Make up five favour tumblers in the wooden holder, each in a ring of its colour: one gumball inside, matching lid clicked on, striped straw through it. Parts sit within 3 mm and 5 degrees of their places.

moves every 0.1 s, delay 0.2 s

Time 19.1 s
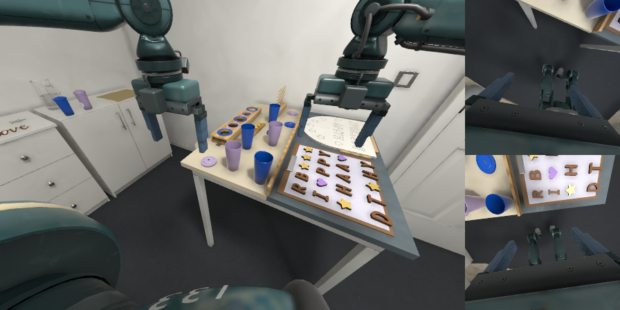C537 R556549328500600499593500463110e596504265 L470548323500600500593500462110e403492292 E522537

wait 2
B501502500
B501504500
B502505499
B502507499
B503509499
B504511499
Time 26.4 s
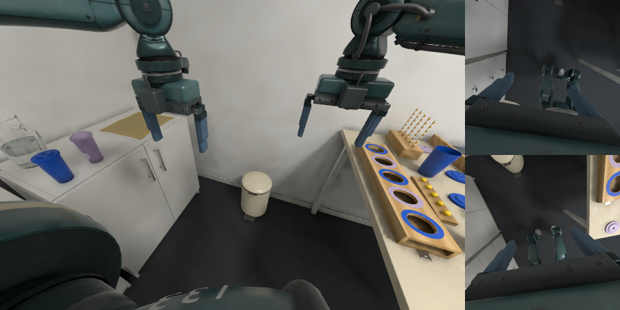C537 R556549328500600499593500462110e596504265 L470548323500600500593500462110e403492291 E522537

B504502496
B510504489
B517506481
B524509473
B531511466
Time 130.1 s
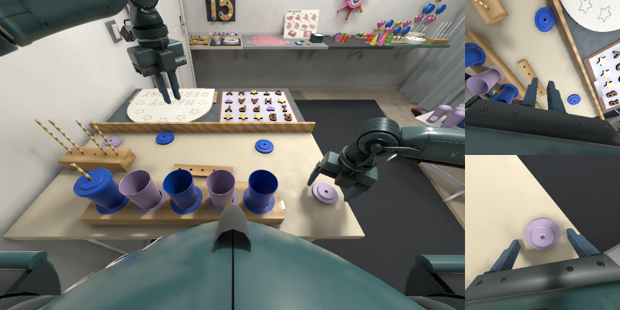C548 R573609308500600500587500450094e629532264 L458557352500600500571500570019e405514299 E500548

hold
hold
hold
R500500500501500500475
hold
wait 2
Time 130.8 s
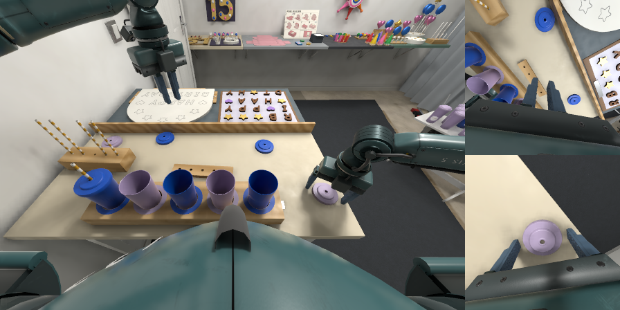C548 R573612308500600500587500450089e629533264 L458557352500600500571500570019e405514299 E500548

hold
hold
R497492500
R493478500
R484467498501500499500
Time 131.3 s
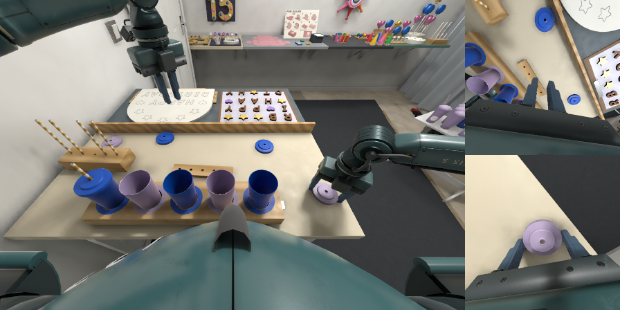C548 R573612308500600500586500450074e629533264 L458557352500600500571500570019e405514299 E500548

R472463497e490481517
R465463496502500499500
R463464496502500499500
R462465496502500499500
R462465496502500499500
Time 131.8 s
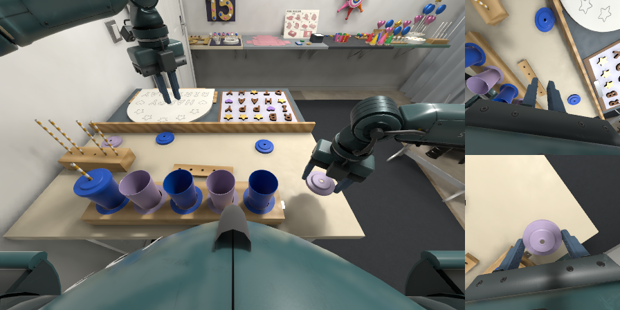C548 R560593307501600504586501450074e625526270 L458557352500600500571500570019e405514299 E500548

R460468495502500499500e469470526
R458471496502500499500e464469526
R454477496503500498500e457472528
R451486495503500498500e452477528
R449493495503500499500e448481526
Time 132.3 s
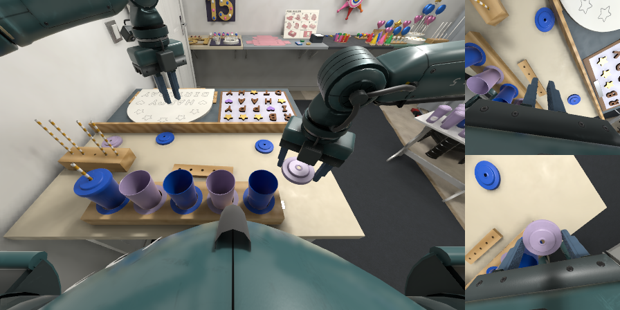C548 R537576305505600508586500450074e610510285 L458557352500600500571500570019e405514300 E500548

R449496495503500499500e445483522
R449497495503500499500e443486517
R448496495503500499500e443489513
R453496495503500499500e448492508
R462498496503500499500e458495504
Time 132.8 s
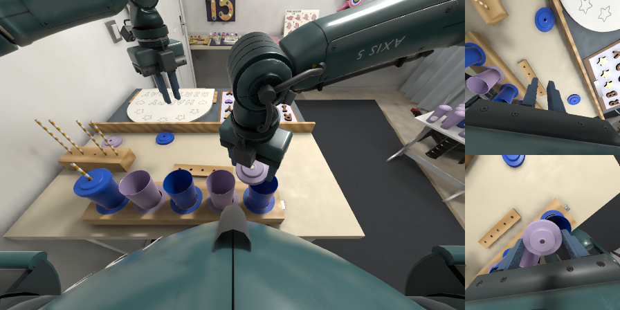C548 R509572302509599514586500449074e580499298 L458557352500600500571500570019e405514300 E500548

R475499497e473497501
R490499499
hold
hold
hold
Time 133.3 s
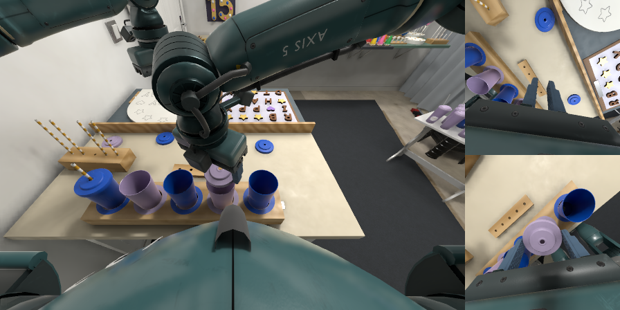C548 R494571301510598517586500449074e560497301 L458557352500600500571500570019e405514300 E500548

hold
R498507496500500499490
R496514493
R497516494
R499514498
R501509502
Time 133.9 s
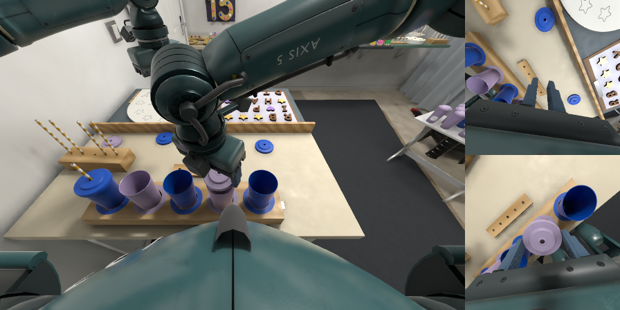C548 R493574300511598517586500449073e558498301 L458557352500600500571500570019e405514299 E500548

R503504504
hold
R502500500499500501500
R502501499497499506500
R501503500496499511500
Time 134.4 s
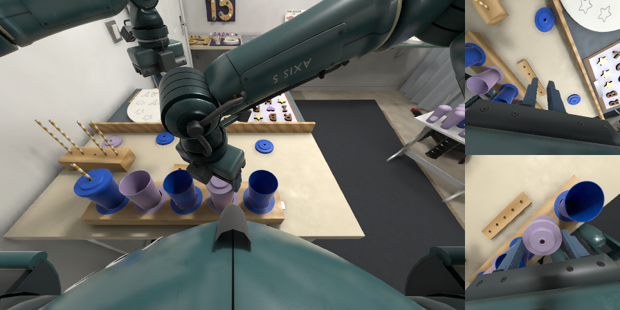C548 R494578300510598517586500449073e558499302 L458557352500600500571500570019e405514299 E500548

R499502501497499508500
R497501502498499503500
R497501501496500500500
R499502501493501499500
R501502500492501499500
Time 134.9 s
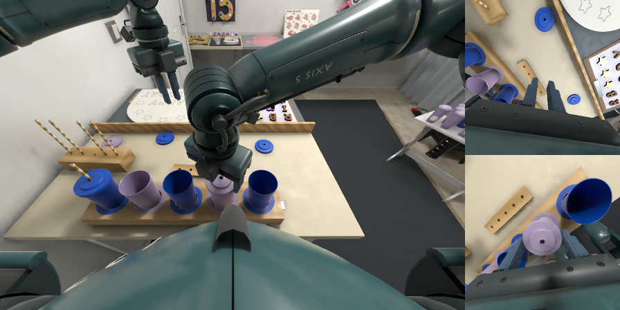C548 R494579300499599512587507451073e565503304 L458557352500600500571500570019e405514299 E500548

R501503499493500500500
R500508498496500500500
R500511499
R500511498
hold
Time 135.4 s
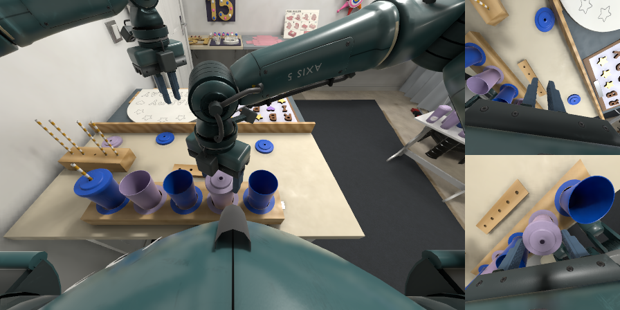C548 R494580300500600501586501449073e566507306 L458557352500600500571500570019e405514300 E500548

R501504499
R501498499
R501491501498500500500
R502485503497500501500
R503485504496500502500e509496497
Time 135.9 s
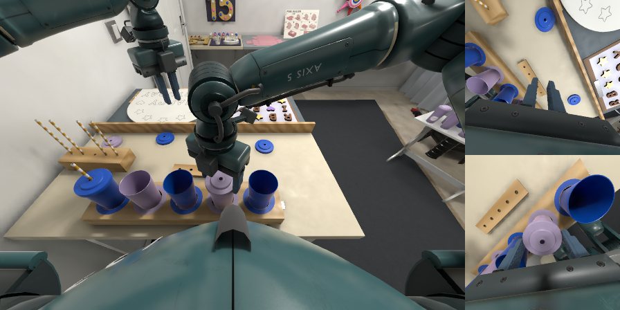C548 R494580300500600500586500449073e566507306 L458557352500600500571500570019e405514299 E500548

R502488504497500502500
R501493502498500501500
R500497500
hold
R500500500
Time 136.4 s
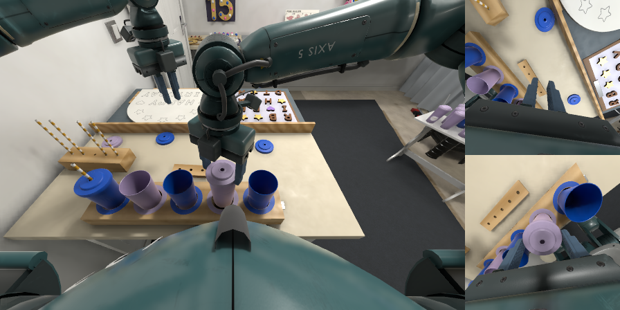C548 R495574301497600495586500449073e570506305 L458557352500600500571500570019e405514299 E500548

hold
hold
hold
hold
hold
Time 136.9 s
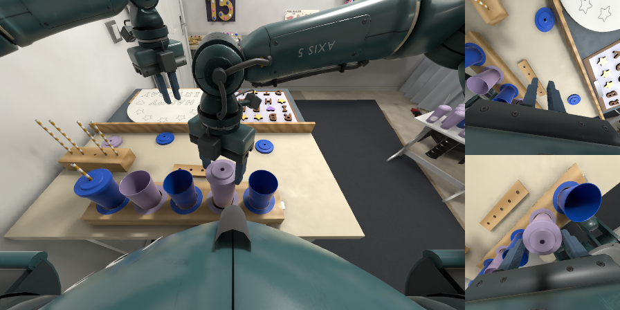C548 R495574301497600494586499449073e570506305 L458557352500600500571500570019e405514299 E500548

hold
R498506497503500499500
R497512494506500498500
R498516495
R499516498
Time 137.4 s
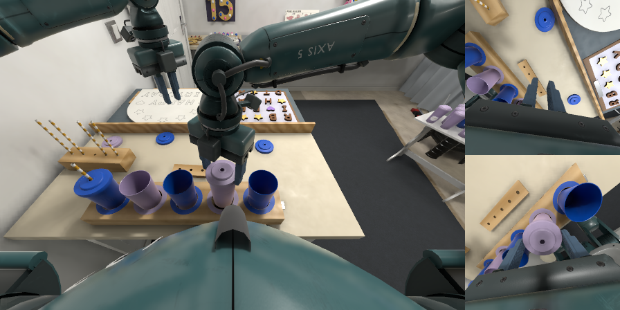C548 R494575301498600496586500449073e569506305 L458557352500600500571500570019e405514299 E500548

R500510499500500500500
R500503500
hold
hold
R500501500500500500521
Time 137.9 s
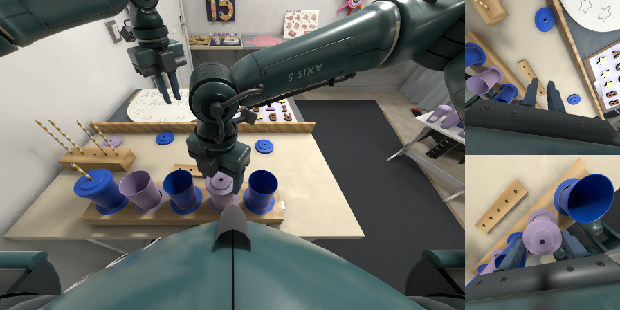C548 R494580299499600500586501449073e567507306 L458557352500600500571500570019e405514300 E500548

hold
hold
hold
hold
hold
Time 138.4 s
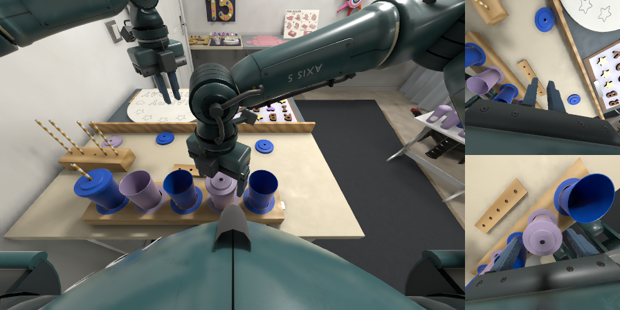C548 R494581299499600500586500449094e566507306 L458557352500600500571500570019e405514299 E500548

R500497501
R502485504
R506473510
R515479524
R524492537
R528504543e524509498
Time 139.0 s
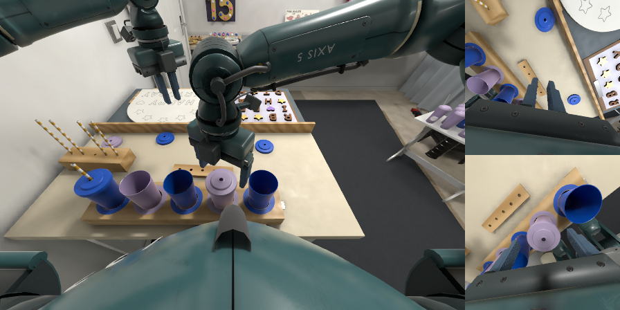C548 R496573303499600500586501449094e569505304 L458557352500600500571500570019e405514300 E500548

R527511544
R526516543
R526521541
R526524540
R524524540
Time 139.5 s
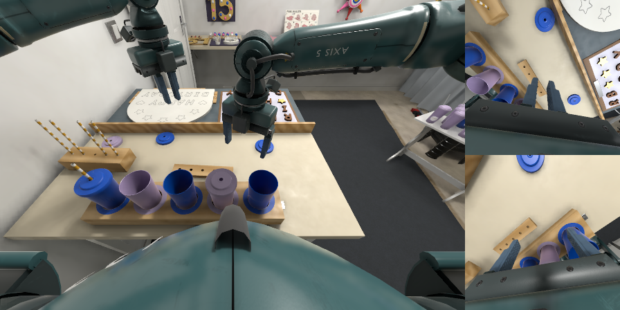C548 R511578326499600499586500449094e581511304 L458557352500600500571500570019e405514300 E500548

R524525540
R525525540
R525525540e499515504
R524524538
R520520533
